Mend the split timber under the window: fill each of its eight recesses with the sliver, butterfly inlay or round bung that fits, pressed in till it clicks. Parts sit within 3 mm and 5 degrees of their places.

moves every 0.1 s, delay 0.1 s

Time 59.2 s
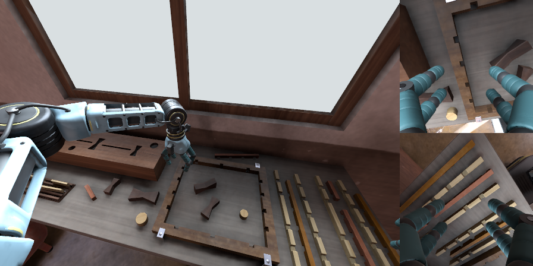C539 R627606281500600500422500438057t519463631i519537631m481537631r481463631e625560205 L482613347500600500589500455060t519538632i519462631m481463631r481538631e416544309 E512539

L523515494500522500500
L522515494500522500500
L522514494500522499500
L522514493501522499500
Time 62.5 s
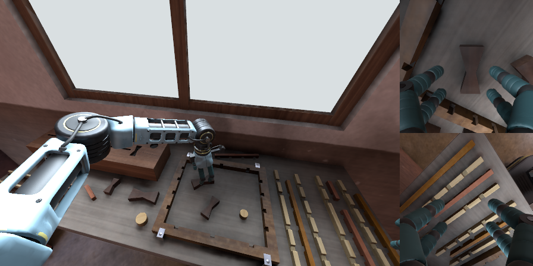C539 R627606281500600500422500438057t519463631i519537631m481537631r481463631e625560205 L503629347500600500535500406060t519538631i519462631m481462631r481538631e436554315 E512539

L500498498
hold
hold
hold
hold
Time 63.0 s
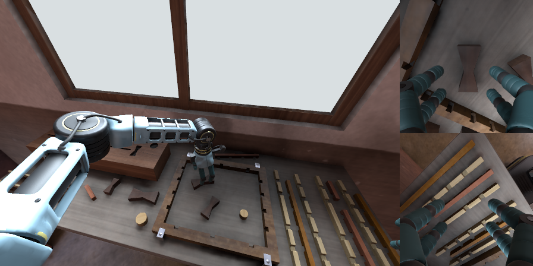C539 R627606281500600500422500438057t519463631i519537631m481537631r481463631e625560205 L503629346500600500535500406060t519538631i519462631m481462631r481538631e436553315 E512539

L499503498t500489500i500512500m500512500r500488500
L499508498
L499514497t500492500i500508500m500507500r500492500
L499517497t500495499i500507499m500507499r500493499
L499517497i500503500m500503500r500497500
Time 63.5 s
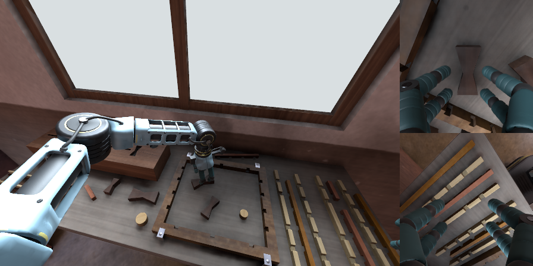C539 R627606281500600500422500438057t519463631i519537631m481537631r481463631e625560205 L503632346500600500534500406041t519528632i519472631m481472631r481528631e437554315 E512539

L499514498t500495499i500507499m500507499r500493499
L499510499t500499500i500501500m500501500r500499500
L499506499
L499504499m500498500
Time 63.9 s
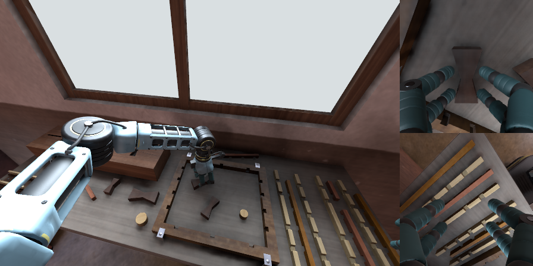C539 R627606281500600500422500438057t519463631i519537631m481537631r481463631e625560205 L504637345500600500534500406032t519525631i519476631m481476631r481524631e437557315 E512539

L499503499
L499504499
L499503499
L499502499
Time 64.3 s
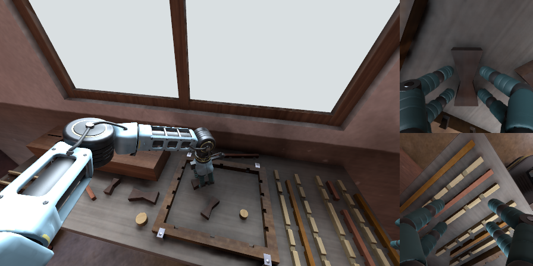C539 R627606281500600500422500438057t519463631i519537631m481537631r481463631e625560205 L504638345500600500534500406034t519525631i519475631m481475631r481525631e438558315 E512539

hold
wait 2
Lt500495500i500505500m500504500r500495500
hold
Li500505500m500504500r500495500
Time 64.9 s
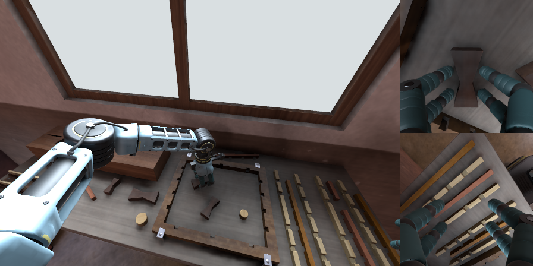C539 R627606281500600500422500438057t519463631i519537631m481537631r481463631e625560205 L504638345500600500534500406032t519524631i519476631m481475631r481524631e438558315 E512539

Lt500495500i500505500m500504500r500495500
Li500505500m500504500r500495500
Lt500499500i500501500m500501500r500499500
Lt500496498i500508497m500507498r500493497
Lt500492497i500514495m500513496r500487495
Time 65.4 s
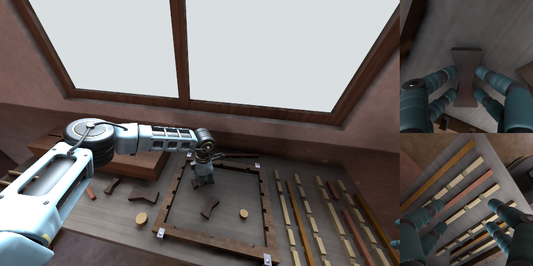C539 R627606281500600500422500438057t519463631i519537631m481537631r481463631e625560205 L504638345500600500534500406024t519520631i519480632m481479631r481519632e438558315 E512539

Lt500490496i500517493m500517494r500483493
Lr500485494
L499495499
L499486499
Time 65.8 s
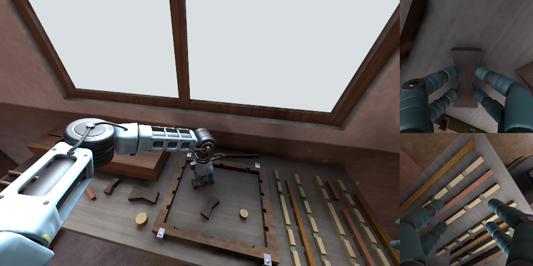C539 R627606281500600500422500438057t519463631i519537631m481537631r481463631e625560205 L504638345500600500534500406021t518519630i519481631m481480631r481518631e438558315 E512539

L497474500500499500500
L495462500500496500500
L490461501500491500500
L484468501500485500500
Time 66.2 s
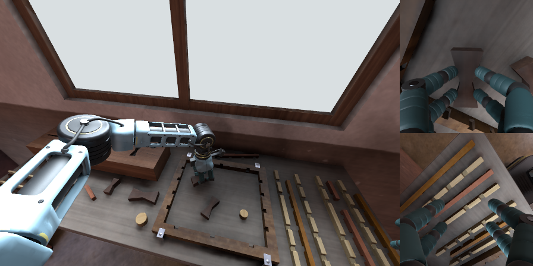C539 R627606281500600500422500438057t519463631i519537631m481537631r481463631e625560205 L503631345500600500536500407021t518519630i519481631m481480631r481518631e436554315 E512539

L479478502500481500500e484486497
L477484502500479500500
L477486502500478500500
L477486502500478500500
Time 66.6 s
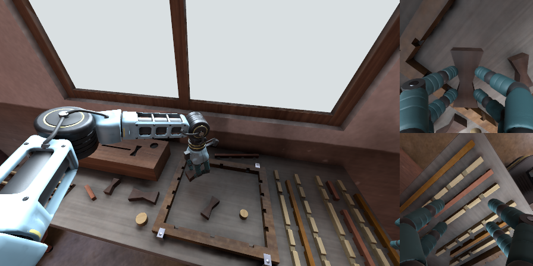C539 R627606281500600500422500438057t519463631i519537631m481537631r481463631e625560205 L497622346500600501554500416021t518519630i519481631m481480631r481518631e430549314 E512539

L476487502500478500500
L476487502500478500500
L476487502499478500500
L477486502499478500500
